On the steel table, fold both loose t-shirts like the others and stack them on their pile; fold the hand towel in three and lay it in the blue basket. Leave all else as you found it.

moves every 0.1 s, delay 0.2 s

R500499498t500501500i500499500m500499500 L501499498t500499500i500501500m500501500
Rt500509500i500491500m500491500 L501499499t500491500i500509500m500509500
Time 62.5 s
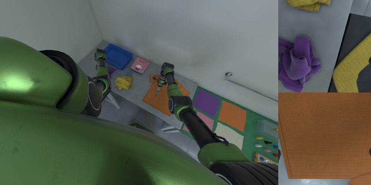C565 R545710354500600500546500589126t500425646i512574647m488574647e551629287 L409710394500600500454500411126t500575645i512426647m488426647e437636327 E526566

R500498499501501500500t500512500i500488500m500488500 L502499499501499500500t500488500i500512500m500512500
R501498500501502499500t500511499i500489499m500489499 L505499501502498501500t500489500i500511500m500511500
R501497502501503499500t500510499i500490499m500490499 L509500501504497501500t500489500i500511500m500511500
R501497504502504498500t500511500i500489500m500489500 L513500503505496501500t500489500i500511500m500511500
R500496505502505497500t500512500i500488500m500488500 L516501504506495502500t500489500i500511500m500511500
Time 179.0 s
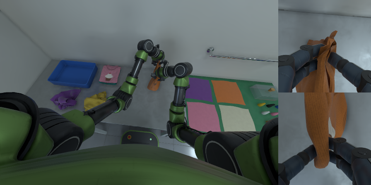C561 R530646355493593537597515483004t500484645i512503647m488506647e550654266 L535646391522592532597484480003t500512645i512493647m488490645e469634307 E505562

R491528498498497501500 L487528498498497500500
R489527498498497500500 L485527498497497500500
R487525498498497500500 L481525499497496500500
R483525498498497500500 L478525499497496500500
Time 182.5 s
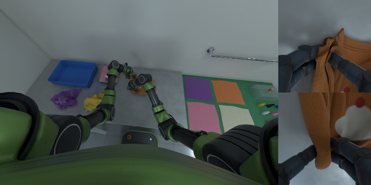C561 R484687357491598519600508502009t500483644i512509646m488511646e539652268 L480687392525594521596474504009t500514644i512490646m488486645e443648294 E505562

Rt500498500i500504500m500503500 Lt500502500i500497500
hold
R500499499 L500499499
Rm500499500 L499499499
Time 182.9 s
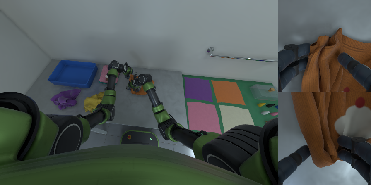C561 R484687357491598519600508502037t500472645i512527646m488527646e539652268 L480687392525594521596474504036t500528645i512474647m488474646e443648294 E505562

R499499499 L498499499
R498499499 L497499499
R496499499 L496499499
R496499499 L495499499
R495499499 L494499499
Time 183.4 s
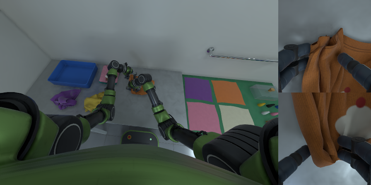C561 R484687357491598519600508503037t500472646i512526647m488526646e538652269 L479687393525594521596474504036t500527645i512474647m488474646e443648294 E505562

R495499499 L494499499
R493500499 L493500499
R490500499 L492500498
R486500499 L490500498
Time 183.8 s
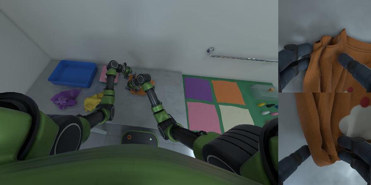C561 R482687357491598519600508502037t500472646i512526647m488526646e538652269 L477687393525594521596473504036t500527645i512474647m488474646e442648294 E505562

R482500499 L489500498
R479500499 L487500499
R478501498 L486500499
R478501498 L486501499
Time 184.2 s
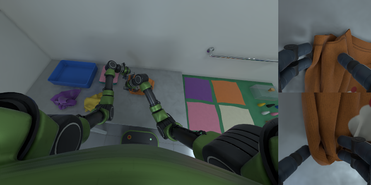C561 R478687357491598519600508503037t500472646i512526647m488526646e536651270 L474687392525594521596474504036t500527645i512474647m488474646e442648294 E505562

R479500499 L486501499
R482500499 L486500499
R485500499 L486500499
R490499499 L488499499500500500500
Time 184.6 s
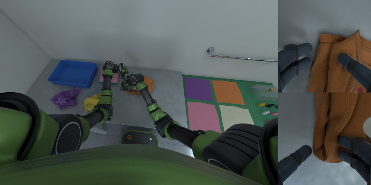C561 R470688357491598519600508503037t500472646i512526647m488526646e533650272 L470688392525594521596473504036t500527645i512474647m488474646e440648294 E505562

R494498499 L490497500
R499493499 L491492501
R501488499 L492486503
R504481499 L493479505
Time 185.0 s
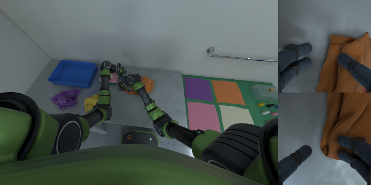C561 R466688357491598519600508502037t500472646i512526647m488526646e531649273 L465688393525594521596473504036t500527645i512474647m488474646e438647294 E505562

R505475499 L493472507
R507471499 L494469508
R508470499 L495468507
R508473499 L497471507
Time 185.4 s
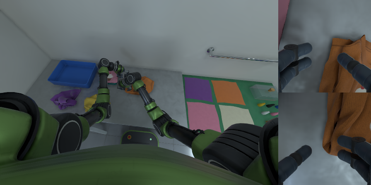C561 R466681357491598519600509503037t500472646i512526647m488526646e531649274 L462681395525594521596473504036t500527645i512474647m488474646e437646297 E505562

R507480499 L498478505
R505487499 L499486503
hold
hold
